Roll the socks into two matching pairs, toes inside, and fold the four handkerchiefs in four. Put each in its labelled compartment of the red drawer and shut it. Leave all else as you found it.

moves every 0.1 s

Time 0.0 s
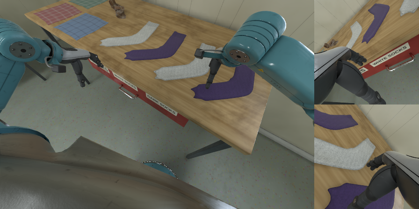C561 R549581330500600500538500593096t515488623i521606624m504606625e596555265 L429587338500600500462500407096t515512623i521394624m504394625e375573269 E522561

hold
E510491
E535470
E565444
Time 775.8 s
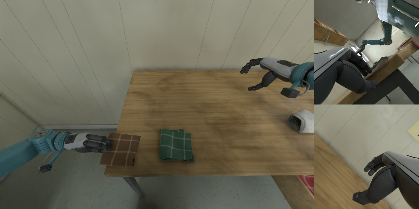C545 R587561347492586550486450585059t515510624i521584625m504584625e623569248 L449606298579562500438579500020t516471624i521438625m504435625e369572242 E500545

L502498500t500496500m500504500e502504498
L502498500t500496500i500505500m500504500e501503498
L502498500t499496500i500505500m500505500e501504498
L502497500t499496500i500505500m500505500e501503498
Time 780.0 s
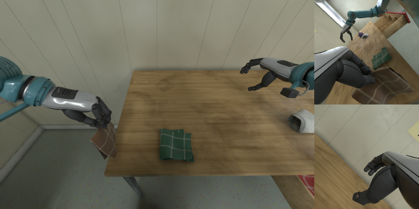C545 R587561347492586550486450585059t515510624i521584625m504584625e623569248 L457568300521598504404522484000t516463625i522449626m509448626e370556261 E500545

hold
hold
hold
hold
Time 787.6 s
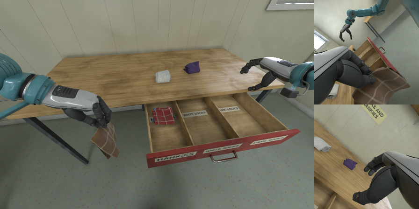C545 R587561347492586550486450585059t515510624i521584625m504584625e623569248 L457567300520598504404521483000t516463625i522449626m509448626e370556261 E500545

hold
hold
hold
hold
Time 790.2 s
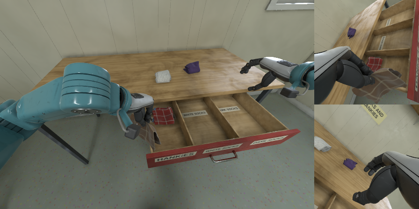C545 R587561347492587550486450585059t515510624i521584625m504584625e623569248 L488577309501600501450502414000t515463625i522449626m509448626e408558295 E500545

L524505494497482501500e536483517
L525504490497483501500e538481515
L525504488497483501500e540481512
L525504486497483501500e540479509
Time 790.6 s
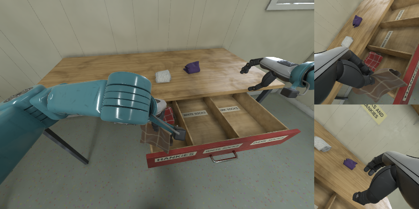C545 R587561347492587550486450585059t515510624i521584625m504584625e623569248 L499579305500600497474497404000t514463625i522449626m509448626e424550301 E500545

L525506484496483501500e539477507
L524507484496484501500e538476504
L523508483497485501500e537477501
L524511479499486500500e539480498
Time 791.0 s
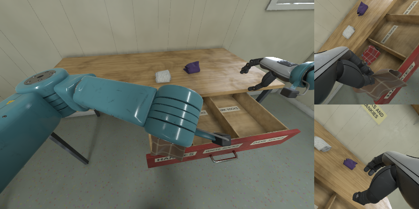C545 R587561347492587550486450585059t515510624i521584625m504584625e623569248 L509582298500600492497492400000t514463625i522450626m509448626e441541303 E500545

L524516476499487500500e540483495
L520521480499489500500e533485494
L514524488500491500500e524494495
L506526501e510506498
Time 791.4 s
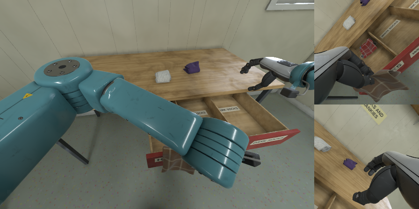C545 R587561347492586550486450585059t515510624i521584625m504584625e623569248 L517590290501600492514492401000t513463625i522450626m509447626e455535301 E500545

L500525510500498499500e497511501
L498516509
L499506503500500500500
hold
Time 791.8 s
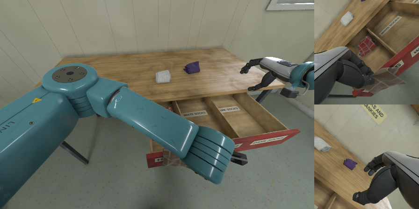C545 R587561348492586550486450585059t515510624i521584625m504584625e623569248 L517598293501600491515491402000t513463625i522450626m509447626e454538301 E500545

hold
hold
hold
L499499500
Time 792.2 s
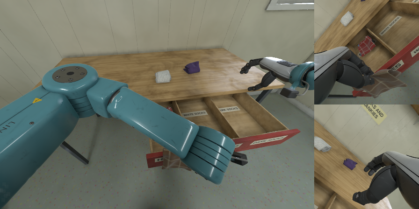C545 R587561348492586550486450585059t515510624i521584625m504584625e623569248 L517598293501600491515491402000t513463625i522450626m509447626e454538301 E500545

hold
hold
hold
hold
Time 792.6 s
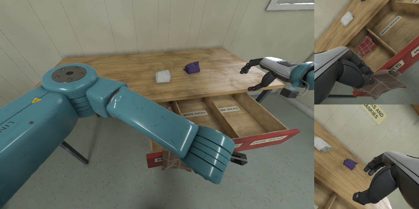C545 R587561348492586550486450585059t515510624i521584625m504584625e623569248 L517597293501600491515491402000t513463625i522450626m509447626e454538301 E500545

hold
hold
hold
hold
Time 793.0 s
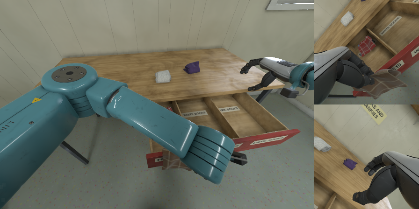C545 R587561348492586550486450585059t515510624i521584625m504584625e623569248 L517597293501600491515491402000t513463625i522450626m509447626e454538301 E500545

hold
hold
hold
hold
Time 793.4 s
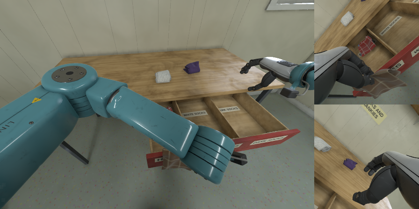C545 R587561348492586550486450585059t515510624i521584625m504584625e623569248 L517597293501600491515491402000t513463625i522450626m509447626e454538301 E500545

hold
hold
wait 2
L499501506499500500500
L498503511497500499500
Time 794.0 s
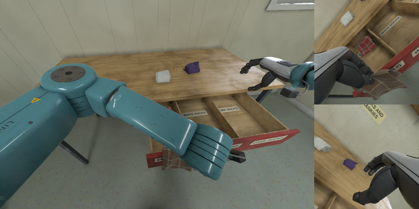C545 R587561348492586550486450585059t515510624i521584625m504584625e623569248 L517598294501600490515490402000t513463625i522450626m509447626e454538301 E500545

L498504514497500499500
L498505515497500499500
L497505516496500499500
L497506516496500499500e489509502
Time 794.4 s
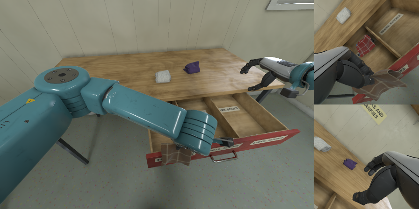C545 R587561348492586550486450585059t515510624i521584625m504584625e623569248 L516600301503599485515484402000t513463625i521450626m509447626e449540302 E500545

L497506517496500499500e490510501
L497507518496500499500
L497508519495500499500
L497509518495500499500
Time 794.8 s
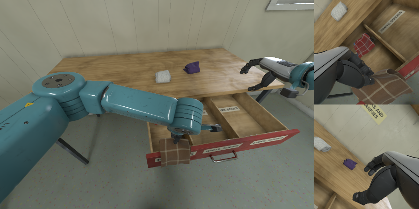C545 R587561348492586550486450585059t515510624i521584625m504584625e623569248 L515603308504597478515477404000t513463625i521450626m509447626e444544303 E500545

L497509519495500499500
L497510520495500499500
L497512520494500499500e494513499
L496512519494500499500
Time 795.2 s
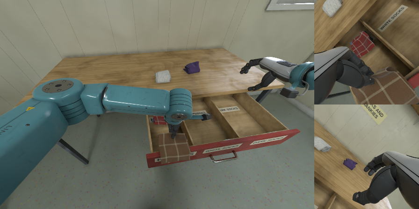C545 R587561348492586550486450585059t515510624i521584625m504584625e623569248 L513608316505595469514469406000t513463625i521450626m509447626e442548303 E500545

L496513518495500499500
L497514518495500499500
L498516517495500499500
L498516516496500499500
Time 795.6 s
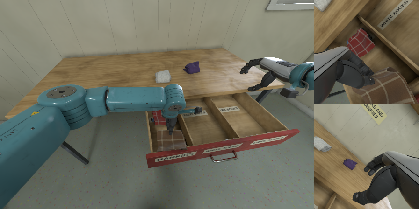C545 R587561348492587550486450585059t515510624i521584625m504584625e623569248 L512614323506592462514462409000t513463625i521450625m509447626e441552302 E500545

L498517515497500499500
L498518514497500499500
L498518512497500499500
L498519510
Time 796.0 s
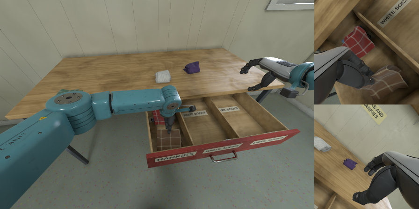C545 R587561348492587550486450585059t515510624i521584625m504584625e623569248 L511621329507590457513457411000t513463625i521450625m509447626e443556301 E500545

L498519509
L498519508500499500500
L499518509
L499517510
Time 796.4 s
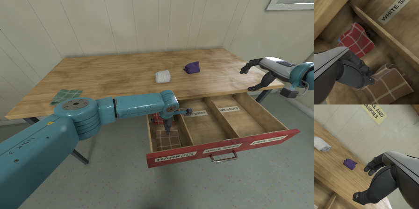C545 R587561348492586550486450585059t515510624i521584625m504584625e623569248 L511629333507590457514457411000t513463625i521450625m509447626e445560300 E500545

L498514511501500500500
L498512511502500500500e505509497
L498508512503500500500e505508498
L498506513503500501500
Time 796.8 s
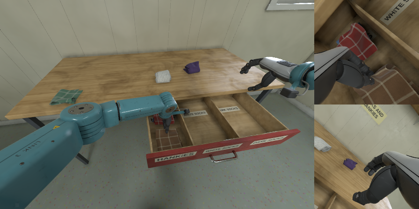C545 R587561348492587550486450585059t515510624i521584625m504584625e623569248 L510634337506591459514459410000t513463625i521450625m509447626e448564298 E500545

L498503513504500501500
L498502512
L498501507502500500500
hold
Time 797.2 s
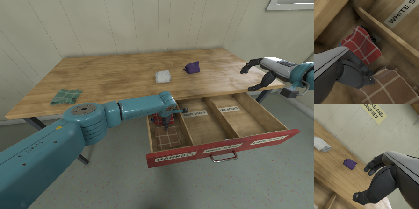C545 R587561347492586550486450585059t515510624i521584625m504584625e623569248 L509635342506593463514462409000t513463625i521450625m509447626e449564298 E500545

hold
hold
L500499501501500500500t507461480i497524487m496513492
L500499502503500500500t504474490i498513494m496509495
L500499502503500501500t503495497i500494500m496498498
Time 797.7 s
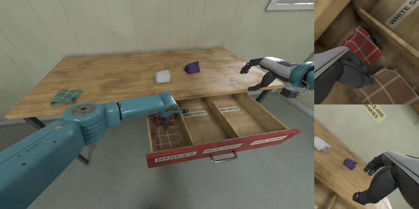C545 R587561348492586550486450585059t515510624i521584625m504584625e623569248 L509634342506593465514464408000t512463625i521450626m507447626e449564298 E500545

L500499502503500501500t503497500i500497500m497499500
L500499502503500501500t504504500i501491500m498493500
L500499502503500500500t503503500i501495499m499496500
L500499502503500500500t501508499i501491499m499492500
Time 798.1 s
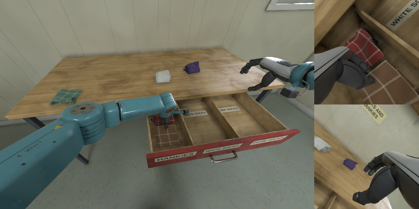C545 R587561348492586550486450585059t515510624i521584625m504584625e623569248 L509634343505595469515468406007t516464625i521442625m504442625e448563298 E500545

L500499502504500501500t500502500i500499500m500499500
L499498501504500501500t499506500i500495500m500495500
L499498501503500500500t499503500i500498500
L499499502503500500500t499508500i500493500m500492500
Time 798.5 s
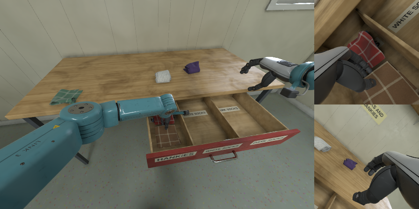C545 R587561348492586550486450585059t515510624i521584625m504584625e623569248 L509633344504596474515474405018t515469624i521437625m504437625e447563299 E500545

L500499502503500501500t500502500i500498500m500498500
L500499502504500501500t500506500i500494500m500494500e499505499
L500498502504500501500t500505500i500495500e498507498
hold
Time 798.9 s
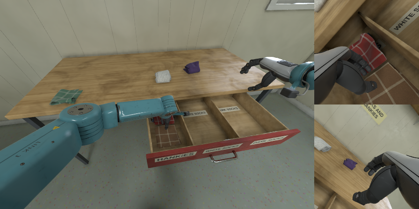C545 R587561347492587550486450585059t515510624i521584625m504584625e623569248 L509633345503598479515479403030t515475624i522431625m504430625e447565298 E500545

L500498500t500502500i500499500
L500495499502500500500t500503500i500497500m500497500
L500489499505500500500i500498500
L500485499507500501500t500506500i500495500m500495500
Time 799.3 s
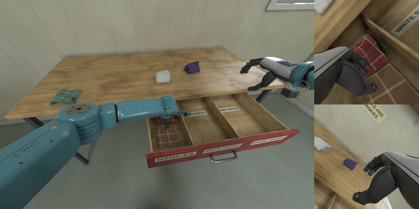C545 R587561347492586550486450585059t515510624i521584625m504584625e623569248 L509630345503598483515483403037t515479624i522427625m504427625e445564299 E500545

L500483499507500502500t500502500i500498500m500498500
L500481498505502501500t500505500i500495500m500496500
L499479496503503501500t501502500i500498500m500498500
L497477493502503500500t501505500i500496500m501496500
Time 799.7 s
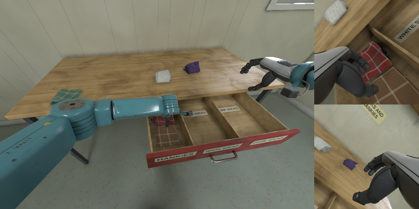C545 R587561347492586550486450585059t515510624i521584625m504584625e623569248 L509622344501600491513491401045t515483624i522423625m504423625e442560300 E500545

L496477491502503500500t500502500i500498500m501498500e488487504
L496478489502503500500t500504500i500496500m500496500e488486504
L495480487501503501500t500502500i499498500m500498500
L495482487501503501500t500503500i499497500m500497500
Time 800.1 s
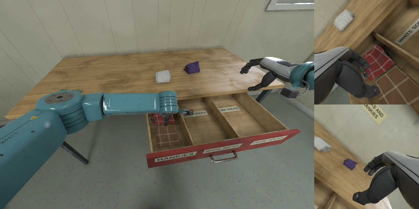C545 R587561347492586550486450585059t515510624i521584625m504584625e623569248 L507613340501600494509494401052t515487624i521419625m504419625e437555302 E500545

L495484488i500498500
L497490493500501500500
hold
L500500500
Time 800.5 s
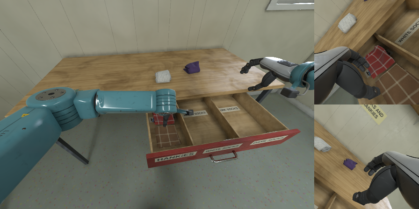C545 R587561347492586550486450585059t515510624i521584625m504584625e623569248 L505608337501600495507495400056t515488624i521418625m504418625e434553302 E500545

hold
L500499499500501500500
L499495498500505500500
L497490497500509500500
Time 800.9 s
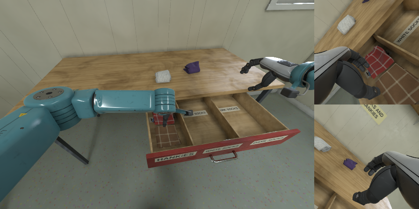C545 R587561347492586550486450585059t515510624i521584625m504584625e623569248 L505607336500600495502495400056t515488624i521418625m504418625e433553302 E500545

L495487496500512500500
L495485494499513500500
L495485494499514500500
L495484494499515500500
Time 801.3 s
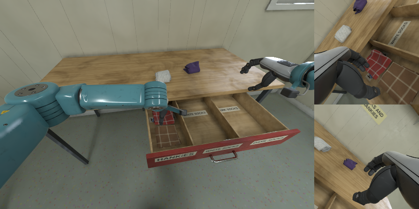C545 R587561347492586550486450585059t515510624i521584625m504584625e623569248 L503601334499600494482494402056t515488624i521418625m504418625e426550302 E500545

L494484494499516500500e482487498
L494484494499517500500
L494484494500518500500
L494485493500518500500
